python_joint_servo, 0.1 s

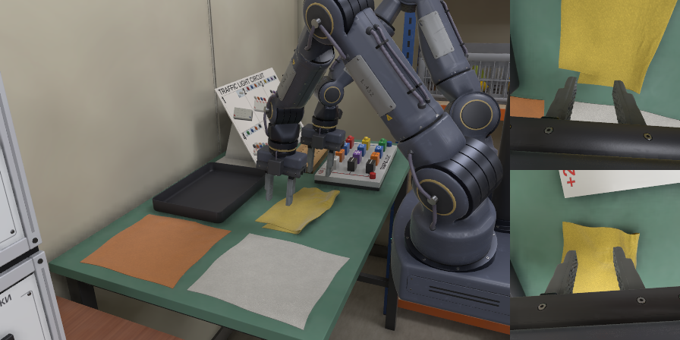R joints -13 30 -5 116 -32 36 124, 423 -163 75, 10 0 -99, -99 0 -10, 42. L joints -24 42 0 103 -31 43 -43, 454 44 75, 9 0 -100, -100 0 -9, 42. Torso joints 495. Base. Camera 35 970 550, 43 -83 -37, -89 -45 -4
right.servo_j([-0.231, 0.520, -0.091, 2.024, -0.554, 0.621, 2.160])
right.gripper.move(0.042)
left.servo_j([-0.426, 0.738, -0.009, 1.789, -0.534, 0.747, -0.748])
left.gripper.move(0.042)
torso.move(0.495)
base.move(0.000, 0.000, 0.000)

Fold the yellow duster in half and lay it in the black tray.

right.servo_j([-0.178, 0.582, -0.064, 1.915, -0.501, 0.709, 2.079])
right.gripper.move(0.045)
left.servo_j([-0.370, 0.814, 0.024, 1.652, -0.491, 0.836, -0.830])
left.gripper.move(0.045)
base.move(0.000, 0.000, -0.001)
